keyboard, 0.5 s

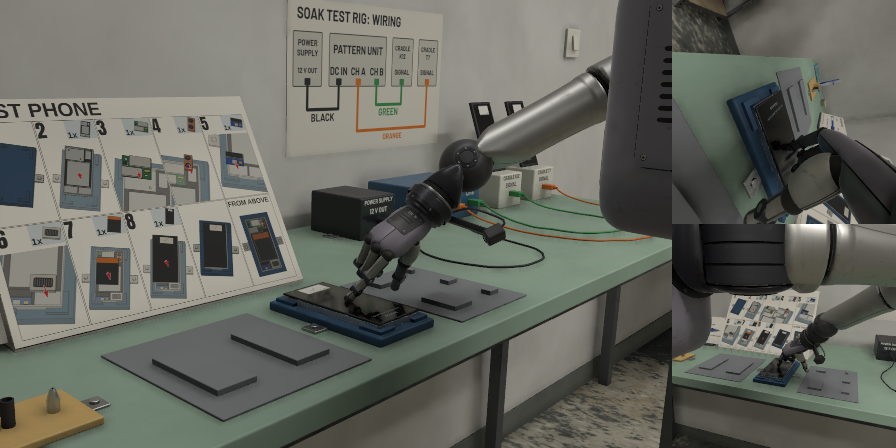R 57 281 927, -34 91 26, -67 -4 -74, 57, tips 12 -7 104, 12 88 104, 5 36 62, -8 34 55. Base. Camera 310, 0 21 98, 100 -2 0

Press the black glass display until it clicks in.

> d1 r15 x5 index -3 4 -2
